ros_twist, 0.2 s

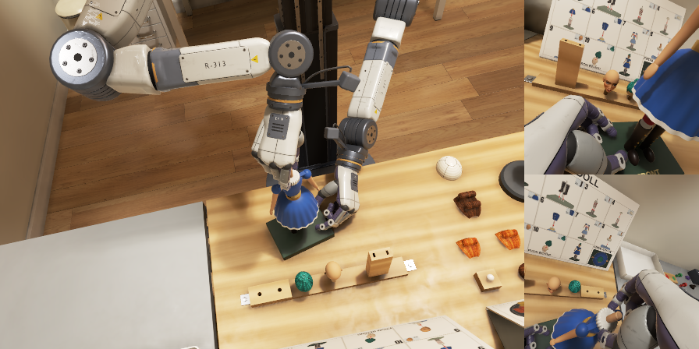R 444 -151 244, 1 0 -100, 87 -49 1, 16, tips 13 26 124, 15 68 125, 6 45 63, -10 43 56, -22 42 51. L 437 -109 28, 22 -80 -56, -97 -25 -2, 11, tips 18 -29 124, 17 -66 125, 6 -44 73, -10 -41 65, -21 -39 58. Base. Camera 854 -178 861, -57 -3 -82, 16 97 -15

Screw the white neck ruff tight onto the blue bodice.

right_twist: {linear: {x: 0.000, y: 0.000, z: 0.000}, angular: {x: 0.00, y: 0.00, z: 0.00}}
right_gripper: {position: 0.001}
right_thumb: {thumb_x: -0.003, thumb_y: -0.034, thumb_z: 0.012}
right_index: {index_x: -0.013, index_y: 0.042, index_z: 0.020}
right_middle: {middle_x: 0.000, middle_y: 0.000, middle_z: 0.000}
right_ring: {ring_x: 0.000, ring_y: 0.000, ring_z: 0.000}
right_little: {little_x: 0.000, little_y: 0.000, little_z: 0.000}
left_twist: {linear: {x: 0.000, y: 0.000, z: 0.000}, angular: {x: 0.00, y: 0.00, z: 0.00}}
left_gripper: {position: 0.015}
left_thumb: {thumb_x: 0.000, thumb_y: 0.000, thumb_z: 0.000}
left_index: {index_x: 0.000, index_y: 0.000, index_z: 0.000}
left_middle: {middle_x: 0.000, middle_y: 0.000, middle_z: 0.000}
left_ring: {ring_x: 0.000, ring_y: 0.000, ring_z: 0.000}
left_little: {little_x: 0.000, little_y: 0.000, little_z: 0.000}
cmd_vel: {linear: {x: 0.000, y: 0.000}, angular: {z: 0.00}}
